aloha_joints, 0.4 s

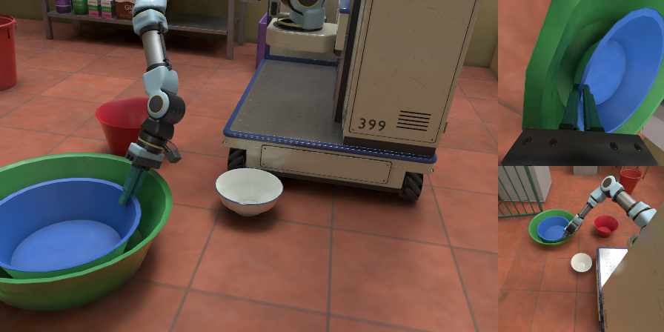R joints 67 83 47 101 45 -42 8, 686 -460 90, 42 -29 -86, 72 -48 51, 7. Torso joints 104. Camera 1549 -42 724, -86 -13 -49, -18 98 6
[1.165, 1.444, 0.812, 1.762, 0.788, -0.735, 0.141, 0.09, 0.104]

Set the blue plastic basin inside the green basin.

[1.161, 1.440, 0.808, 1.758, 0.808, -0.728, 0.130, 0.24, 0.104]
